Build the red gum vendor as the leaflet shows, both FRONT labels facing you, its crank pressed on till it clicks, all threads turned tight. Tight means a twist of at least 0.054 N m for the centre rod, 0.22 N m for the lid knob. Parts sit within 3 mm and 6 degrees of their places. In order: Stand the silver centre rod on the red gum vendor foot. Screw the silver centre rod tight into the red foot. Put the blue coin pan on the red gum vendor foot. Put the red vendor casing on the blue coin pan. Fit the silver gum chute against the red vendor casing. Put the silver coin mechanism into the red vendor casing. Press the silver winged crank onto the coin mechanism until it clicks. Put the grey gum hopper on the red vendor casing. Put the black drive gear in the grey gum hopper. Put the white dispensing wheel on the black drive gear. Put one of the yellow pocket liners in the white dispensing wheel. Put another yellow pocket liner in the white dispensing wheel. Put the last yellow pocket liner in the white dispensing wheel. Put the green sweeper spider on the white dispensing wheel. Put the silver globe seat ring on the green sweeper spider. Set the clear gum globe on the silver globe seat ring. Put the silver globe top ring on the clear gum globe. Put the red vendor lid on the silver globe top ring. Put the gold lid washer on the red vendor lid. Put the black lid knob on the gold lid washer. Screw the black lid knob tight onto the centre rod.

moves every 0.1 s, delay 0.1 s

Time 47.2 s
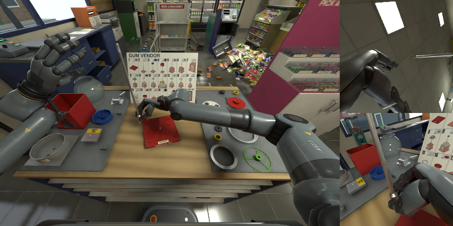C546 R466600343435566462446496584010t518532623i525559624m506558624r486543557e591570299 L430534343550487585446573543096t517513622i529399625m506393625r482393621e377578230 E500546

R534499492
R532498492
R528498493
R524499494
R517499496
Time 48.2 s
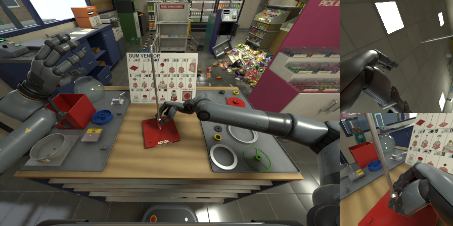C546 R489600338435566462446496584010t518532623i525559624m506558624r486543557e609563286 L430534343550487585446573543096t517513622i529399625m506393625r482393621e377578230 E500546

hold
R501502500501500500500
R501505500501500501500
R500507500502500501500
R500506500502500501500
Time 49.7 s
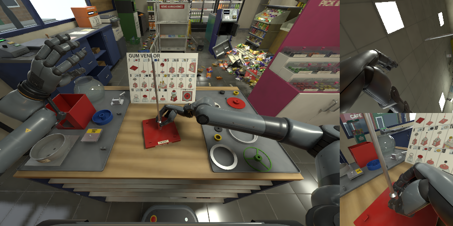C546 R489605338434565463446493584010t518532623i525559624m506557624r486543557e609566286 L430534343550487585446573543096t517513622i529399625m506393625r482393621e377578229 E500546

R500500500
R500502500
R500504500
R500503500t502526490
hold
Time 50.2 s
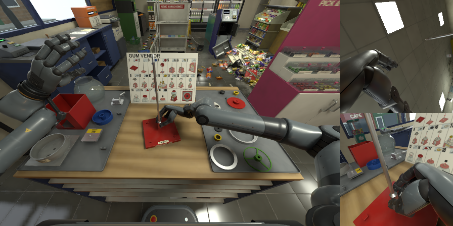C546 R489606338434565463446493584010t518532623i525559624m506557624r486543557e609567286 L430534343550487585446573543096t517513622i529399625m506393625r482393621e377578230 E500546

hold
R500500500t501514496i500493498m500493497
Rt501500500i500499500m500499500
Rt500499500i500501500m500501500
Rt500499500i500502500m500502500
Rt500499500i500502500m500502500
R500500499t500498500i500503500m500503500
Rt499492500i501508500m500511500r500499504
Rt499491500i501510500m500513500r500499505
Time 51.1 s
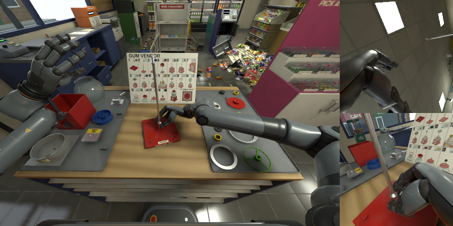C546 R489606338434565463446493584016t518528624i525562625m506561624r486543557e609567286 L430534343550487585446573543096t517513622i529399625m506393625r482393621e377578230 E500546

Rt499494500m500509500r500499505
Rt500498500r500499505
Rr500499504
Rr500499504
R501499501
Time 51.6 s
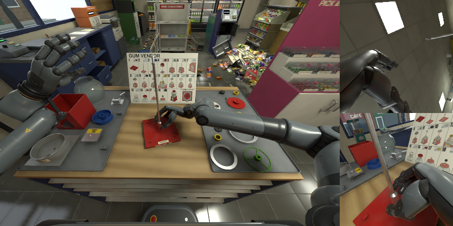C546 R489606338434565463446493584035t517521624i526572625m506572624r487541564e609567286 L430534343550487585446573543096t517513622i529399625m506393625r482393621e377578230 E500546

R503496502e502494500
R508492504
R512487507
R515479509
R518472510
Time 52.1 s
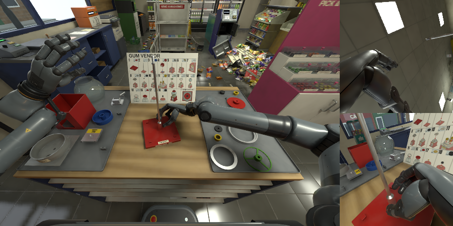C546 R492603340433565463446493584035t517521624i526572625m506572624r487541566e610564285 L430534343550487585446573543096t517513622i529399625m506393625r482393621e377578230 E500546

R517468510
R515465509
R512469507
R508479505
R505488503
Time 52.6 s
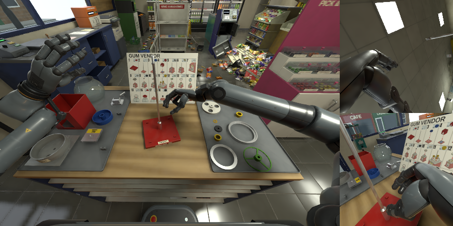C546 R501586345433565463447493584035t517521624i526572625m506572624r487541567e614558282 L430534343550487585446573543096t517513622i529399625m506393625r482393621e377578230 E500546

hold
hold
hold
hold
Lr501508501
Lr503538497
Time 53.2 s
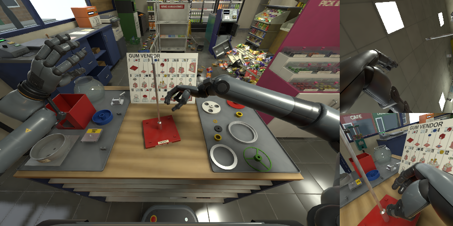C546 R502583346434565463446493584035t517521624i526572625m506572624r487541567e614557282 L430534343550487585446573543096t517513622i529399625m506393625r482393621e377578230 E500546

Lr505563472
Lr504555451
Lr502529454
hold
Lr500501492
